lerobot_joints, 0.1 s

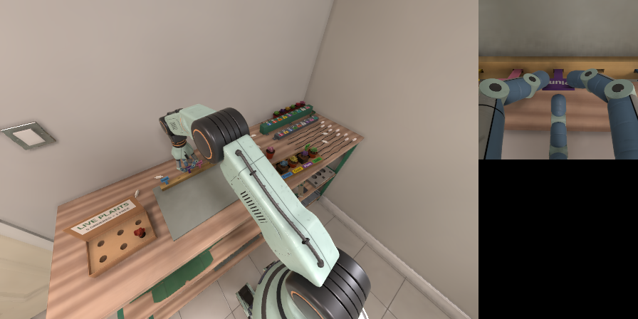R joints -8 48 63 -1 62 -54, 621 91 934, 0 0 -100, 46 89 0, 23, tips 0 -20 147, 17 9 146, -17 10 147. Torso joints 283. Base. Head -33 46. Camera 39 166 1534, 58 -38 -72, -55 -84 0
{"j1.pos": -8.2, "j2.pos": 47.6, "j3.pos": 63.0, "j4.pos": -1.4, "j5.pos": 62.4, "j6.pos": -53.8, "grip.pos": 16, "thumb_x.pos": 0.0, "thumb_y.pos": -19.9, "thumb_z.pos": 146.6, "index_x.pos": 17.0, "index_y.pos": 9.5, "index_z.pos": 146.4, "middle_x.pos": -16.8, "middle_y.pos": 10.1, "middle_z.pos": 146.6, "t1.pos": 282.9, "forward.pos": 0.0, "left.pos": 0.0, "turn_left.pos": 0.0, "pan.pos": -33.3, "tilt.pos": 46.2}

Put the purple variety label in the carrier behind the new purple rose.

{"j1.pos": -8.2, "j2.pos": 48.2, "j3.pos": 63.2, "j4.pos": -1.4, "j5.pos": 61.5, "j6.pos": -53.8, "grip.pos": 17, "thumb_x.pos": 0.0, "thumb_y.pos": -20.0, "thumb_z.pos": 146.6, "index_x.pos": 17.1, "index_y.pos": 9.7, "index_z.pos": 146.4, "middle_x.pos": -16.9, "middle_y.pos": 10.4, "middle_z.pos": 146.6, "t1.pos": 282.9, "forward.pos": -0.1, "left.pos": 0.0, "turn_left.pos": 0.0, "pan.pos": -33.3, "tilt.pos": 46.2}
